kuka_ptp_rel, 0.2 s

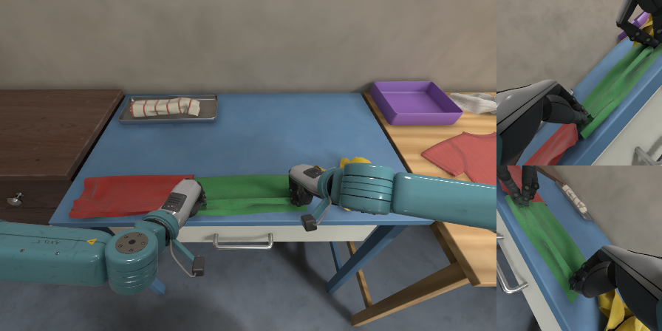R joints 74 46 -84 124 30 -67 63, 487 -114 803, 6 2 -100, 92 37 7, 0, tips 14 40 124, 22 46 124, 4 48 126. L joints 70 46 -101 132 -16 -77 94, 479 114 805, 46 -9 -88, -86 18 -47, 0, tips 13 -44 125, 21 -51 126, 4 -53 127. Torso joints 219. Base. Head 0 49. Camera 184 0 1269, 66 0 -75, 0 -100 0

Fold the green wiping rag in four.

R: PTP_REL {A1 -0.26, A2 0.26, A3 -0.05, A4 0.43, A5 -0.32, A6 -0.08, A7 0.18}
R: GRIP(18.9)
R: SET_thumb({thumb_x -0.8, thumb_y -19.2, thumb_z 2.9})
R: SET_index({index_x 0.3, index_y 19.8, index_z 2.8})
R: SET_middle({middle_x -0.3, middle_y 16.9, middle_z 1.6})
L: PTP_REL {A1 -0.33, A2 0.19, A3 -0.13, A4 0.30, A5 -0.45, A6 -0.18, A7 0.05}
L: GRIP(12.7)
L: SET_thumb({thumb_x -0.7, thumb_y 23.0, thumb_z 3.6})
L: SET_index({index_x 0.7, index_y -16.2, index_z 1.9})
L: SET_middle({middle_x -0.3, middle_y -13.9, middle_z 1.8})
